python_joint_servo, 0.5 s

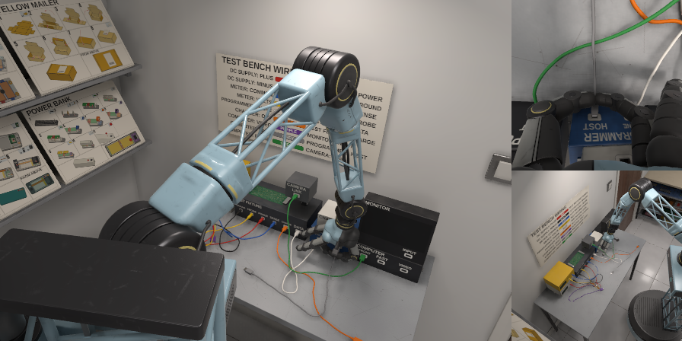R joints 35 62 -2 98 42 16 -150, 646 -370 21, 20 5 -98, 27 96 11, 0, tips 0 -13 158, 30 119 162, 0 6 160, -30 125 156. Torso joints 678. Base. Camera -403 -237 975, 85 12 -52, 15 -99 2
arm.servo_j([0.605, 1.085, -0.027, 1.717, 0.739, 0.274, -2.611])
arm.gripper.move(0.000)
arm.move_thumb(0.000, -0.013, 0.158)
arm.move_index(0.030, 0.119, 0.162)
arm.move_middle(0.000, 0.006, 0.160)
arm.move_ring(-0.030, 0.125, 0.156)
torso.move(0.678)
base.move(0.000, 0.000, 0.000)

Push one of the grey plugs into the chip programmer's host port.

arm.servo_j([0.595, 1.077, -0.035, 1.715, 0.733, 0.285, -2.597])
arm.move_thumb(0.000, -0.002, 0.151)
arm.move_index(0.030, 0.124, 0.157)
arm.move_middle(0.000, -0.012, 0.148)
